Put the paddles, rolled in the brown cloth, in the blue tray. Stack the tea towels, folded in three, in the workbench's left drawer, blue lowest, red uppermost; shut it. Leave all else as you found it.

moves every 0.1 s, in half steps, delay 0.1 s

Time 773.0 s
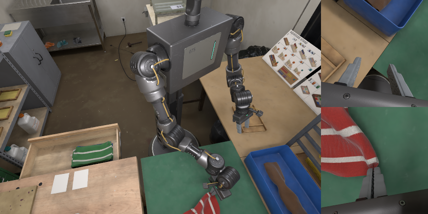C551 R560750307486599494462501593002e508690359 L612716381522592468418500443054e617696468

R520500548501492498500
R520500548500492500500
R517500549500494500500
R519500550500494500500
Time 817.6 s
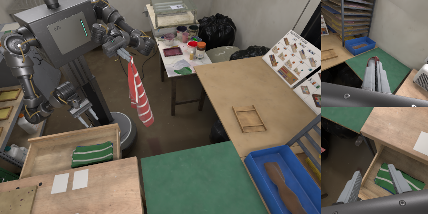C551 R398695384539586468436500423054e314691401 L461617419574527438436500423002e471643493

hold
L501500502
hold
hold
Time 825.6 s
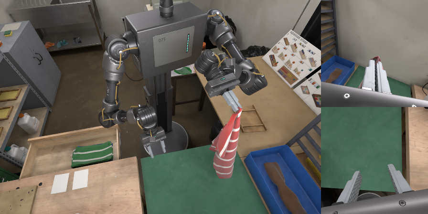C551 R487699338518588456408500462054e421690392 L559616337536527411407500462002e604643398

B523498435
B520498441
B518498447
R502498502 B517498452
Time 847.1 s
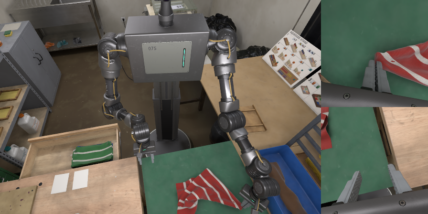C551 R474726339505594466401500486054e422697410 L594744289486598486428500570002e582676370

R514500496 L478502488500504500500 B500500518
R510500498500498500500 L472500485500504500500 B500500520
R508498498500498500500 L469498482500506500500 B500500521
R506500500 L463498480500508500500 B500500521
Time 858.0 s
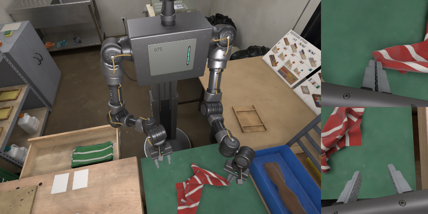C551 R498726335512594468406500466054e433697395 L584743319489598481414500551002e565689400

R496500499 L480500490500504500500 B500500510
R488500499500502500500 L480498490500504500500
R485500501 L480500489500504500500
R487498501500502500500 L484500490500504500500
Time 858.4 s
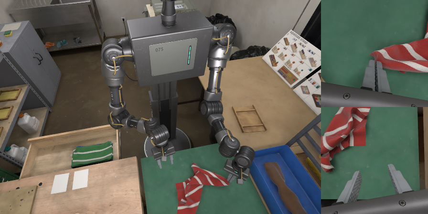C551 R499726335512594468406500465054e433697394 L583743319489598481414500551002e564688399

R489500502500502500500 L489500493
R494500501500502500500 L495500497
hold
hold
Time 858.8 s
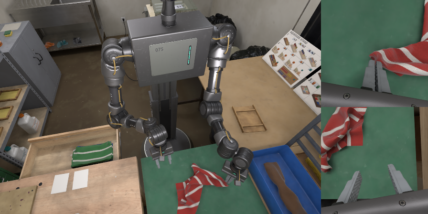C551 R497726335512594468406500466054e431697394 L580743317489598482415500553002e563687398

hold
L510502500500498500500
L519504498
L523506497500498500500
L525506497500496500500
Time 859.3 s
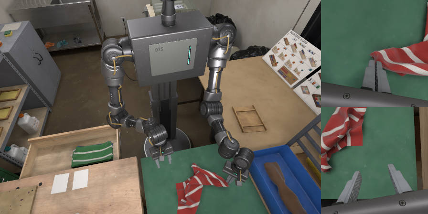C551 R497726335512594468406500466054e431697394 L582743317489598481415500552002e564687397

L523506497500496500500
L523504497500496500500
L523504497500496500500
L525506497500496500500
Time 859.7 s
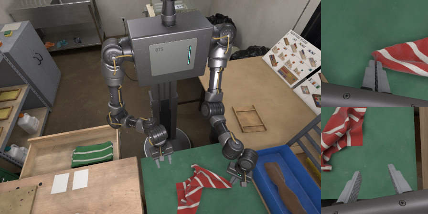C551 R497726335512594468406500466054e431697394 L588744317489598481413500550002e565686396

L523506499
L523504497498496500500
L523504497
L523504499500496500500
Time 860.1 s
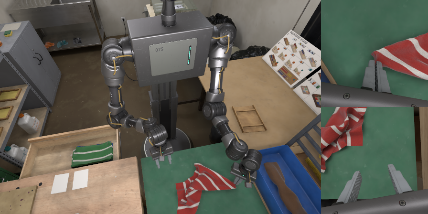C551 R497726335512594468406500466054e431697394 L593746316490598481412500547002e567685394

L515504499
hold
L500500500
hold
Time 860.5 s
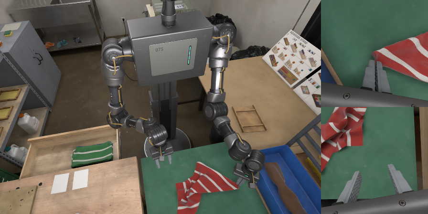C551 R497726335512594468406500466054e431697394 L596746316490598480411500546002e568684393

hold
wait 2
R527510500502506500500
R553522500504512501497
R564526500504516501500
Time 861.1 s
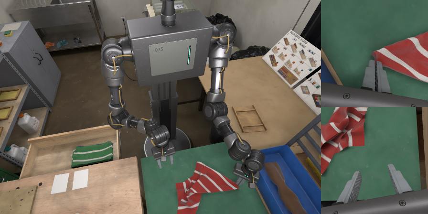C551 R501728335510594468405500469054e433697393 L596746316490598480411500546002e568685393

R566524500502516500500
R565524502502514498500
R563524502504514499500
R563526502504514499500
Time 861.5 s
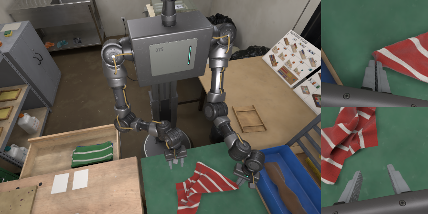C551 R515733335506595470402500480051e444696387 L596746316490598480411500546002e568685393

R564524500504514501497
R563524502504516501500
R561522501504514501500
R538514502502508498500
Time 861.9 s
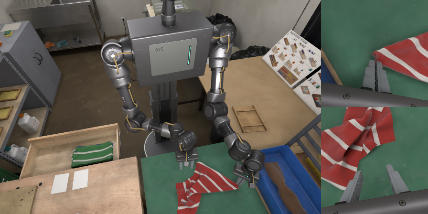C551 R530740335502596472400500493048e462693385 L596746316490598480411500546002e568685393

hold
Re489504502
R498500500500500500500
R516508500500504500500
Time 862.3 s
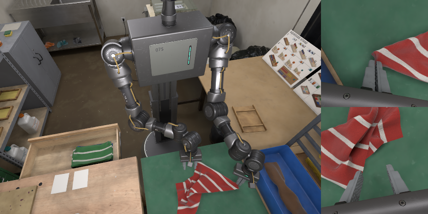C551 R532740335502596473400500494048e463693385 L596746316490598480411500546002e568685393

R545518500502510500500e542488497
R545516502502510500500e538488496
R520506500e513494495
Re495498495
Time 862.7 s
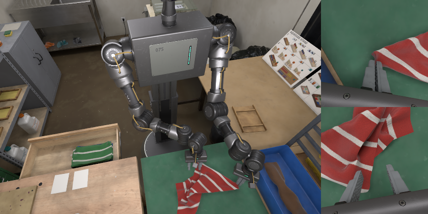C551 R539743335500596473400500500048e469691385 L596747316490598480411500546002e568685393

hold
Re495498493
hold
Re500496490
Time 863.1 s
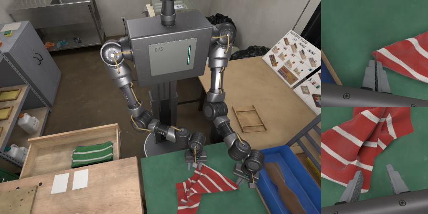C551 R538743335500596473400500500048e468691383 L596746316490598480411500546002e568684393

R502500500
R500500500502500500497e507492485
R520508500502506500500
R545518500504512501500
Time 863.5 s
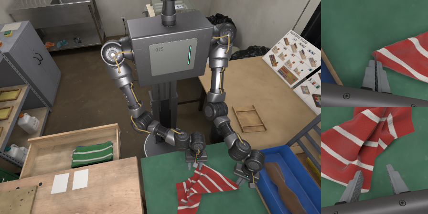C551 R539743335500596473400500501045e469690381 L596746316490598480411500546002e568684393

R541514501
R518506500
hold
R498498502500500498500
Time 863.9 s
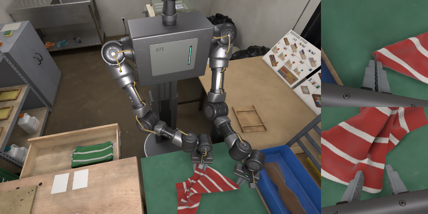C551 R546746335498597475400499505045e476686378 L596747316490598480411500546002e568684393

hold
R500500500
hold
hold
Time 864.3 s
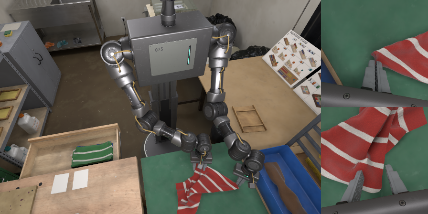C551 R546746335499597475400500505045e476686379 L596746316490598480411500546002e568684393

hold
hold
R490514500
R484526500
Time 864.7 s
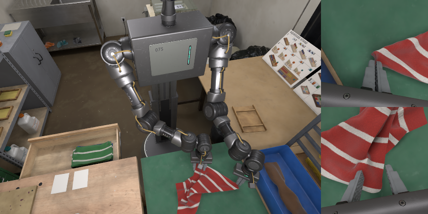C551 R545746335499597475400500505045e476686379 L596746316490598480411500546002e568684393

R487528501
R496522501e498496491
R500520500
R500518500500500500493
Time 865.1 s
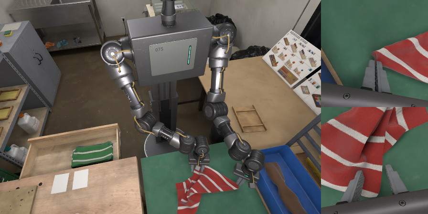C551 R543752335499597475400500505045e474686378 L596746316490598480411500546002e568684393

R504512501
R506506499500500500487
R506506499
R506506499500500502493
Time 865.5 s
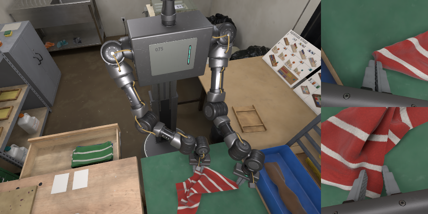C551 R544753335499597475400500505030e475685377 L596746316490598480411500546002e568684393

R508506500
R506506499502500500495
R506506499
R504504499500500500496
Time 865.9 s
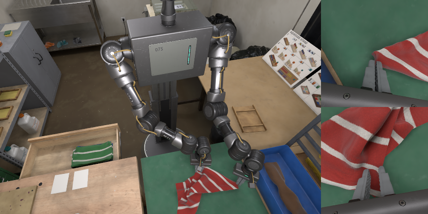C551 R546753335499597475400500506017e477685377 L596746316490598480411500546002e568684393

hold
R504504501500500500493
R506502499500500500493e508492492
R506502499e509490488
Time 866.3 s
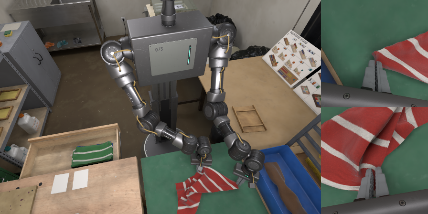C551 R547753336499597475400500506006e478684377 L596746316490598480411500546002e568684393

R506502499
hold
R502502500500500500495
hold
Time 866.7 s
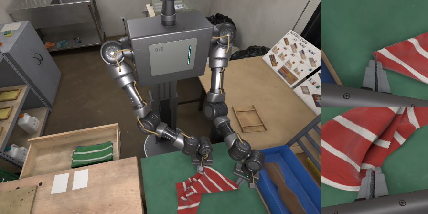C551 R547753335499597475400500506002e479683375 L596746316490598480411500546002e568684393

hold
hold
hold
Le505506507
Le511510515
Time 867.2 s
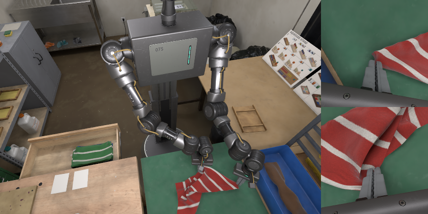C551 R548753336499597475400500506002e479683375 L596746316490598480411500546002e569685394

Le515512518
Le513510517
Le513510515
Le513508513
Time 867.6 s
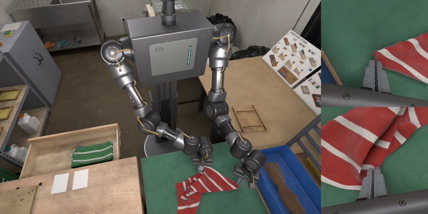C551 R548753336499597475400500506002e479683375 L596746316490598481411500546002e572687398

R493502494 L497500497
R487500487502504500500 L495502497500498500500
R481500483502506500500 L489502495500496500500
R479498483502504500500 L486502497
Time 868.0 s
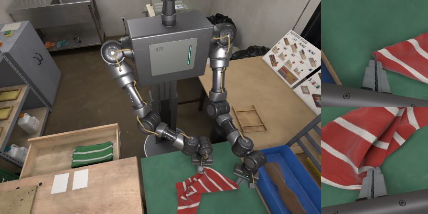C551 R546752334499597476400500507002e478683375 L595747315490598481411500545002e572688398

R481496483502504500500 L488502497500498500500
R483496484502504500500 L488504497500496500500
R483496484502504500500 L488504497500496500500
R483498484502506500500 L488502497500496500500
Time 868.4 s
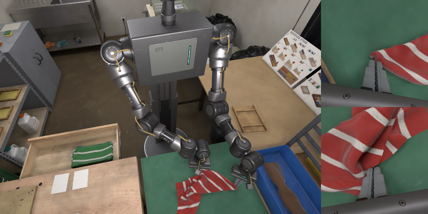C551 R542752331498597478401500510002e476684374 L592747315491598480409500543002e571688398

R483498486502506500500 L488502497
R482498488500506500500 L488502499500498500500
R482500488500506500500 L489504502500496500500
R484500488500506500500 L489502502500496500500
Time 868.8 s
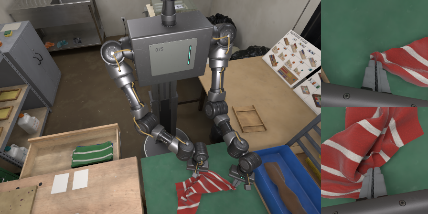C551 R539751328497598479401500514002e474684374 L590748314491598480409500541002e570688398

R484500488502508500500 L489502502500496500500
R484500488502508500500 L489502502
R484500488500506500500 L489504502500498500500
R482500488500506500500 L489502502500496500500
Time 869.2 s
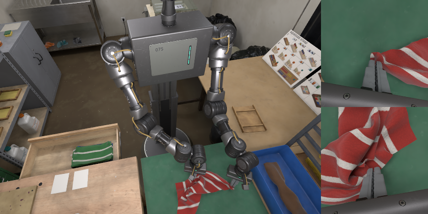C551 R535751325496598480402500520002e473684373 L588748315492598480408500538002e569688400

R488500491 L491502502
R495500497500502500500
L500500500
hold
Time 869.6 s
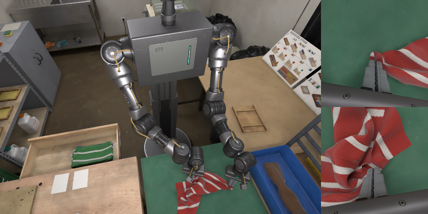C551 R533751323495598480402500522002e472685373 L586749315492598480407500537002e568689400

hold
hold
R494500501
R487500501500498500500
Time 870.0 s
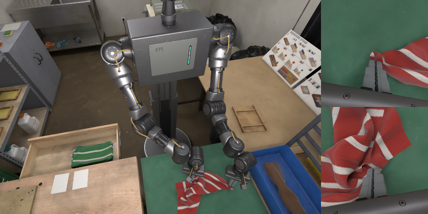C551 R533751323495598480403500522002e472685373 L586749315492598480407500537002e568689400

R485500501500496500500
R485502501500496500500
R484502500
R484502498500496500500
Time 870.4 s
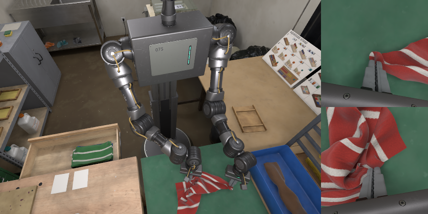C551 R530752324496598480402500520002e469686374 L586749315492598480407500537002e568689400

R486502499
R487502501502498500500
R492500500502498500500
R496500501
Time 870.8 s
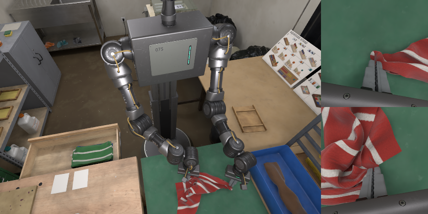C551 R527752323496598481402500518002e467687375 L586749315492598480407500537002e568689400

hold
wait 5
R498500500500500500510
R496500499500500500520
R494500501
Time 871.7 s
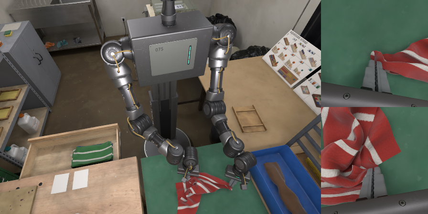C551 R527752324497598481402500517002e466687375 L586749315492598480407500537002e568689400

R494496501500500500523
R493486503
R493478505500500500505
R496470507500502500500
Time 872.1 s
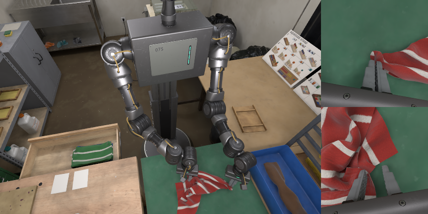C551 R525751324497598481402500517032e465688376 L586749315492598480407500537002e568689400

R499462512500504500505
R501460515
R503464515500504502504
R516482522500506502500
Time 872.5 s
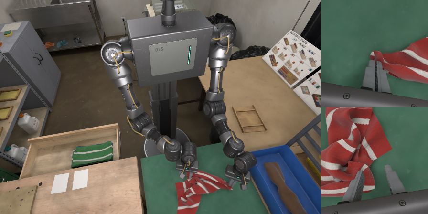C551 R525742326497598481402500519046e467691381 L586749315492598480407500537002e568689400

R526498530500508500504
R529508533500508500500
R530508531500508500500
R518504520
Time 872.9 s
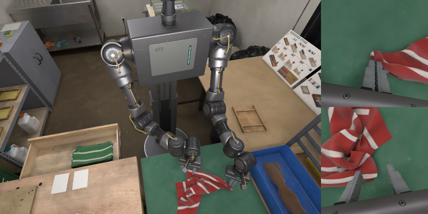C551 R530742333495598481403500525050e469690383 L586749315492598480407500537002e568689400

hold
Re492506507
hold
hold
